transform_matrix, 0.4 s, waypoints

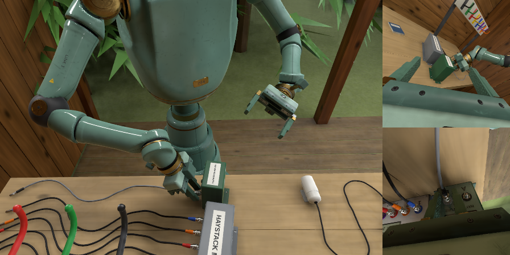R 415 -178 48, 29 36 -89, -78 63 0, 26. L 395 74 193, 45 -89 -12, -79 -45 41, 110. Base. Camera 792 -361 694, -66 32 -68, 48 88 -5
right matrix: -0.558 -0.777 0.290 0.415 -0.689 0.629 0.359 -0.178 -0.462 0.000 -0.887 0.048; gripper: 0.026
left matrix: 0.418 -0.792 0.445 0.395 0.089 -0.452 -0.887 0.074 0.904 0.411 -0.119 0.193; gripper: 0.110
base: 0.000 0.000 0.000

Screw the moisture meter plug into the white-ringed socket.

right matrix: -0.316 -0.576 0.754 0.414 -0.884 0.467 -0.014 -0.176 -0.344 -0.671 -0.657 0.047
left matrix: 0.418 -0.791 0.446 0.395 0.089 -0.453 -0.887 0.074 0.904 0.410 -0.119 0.193
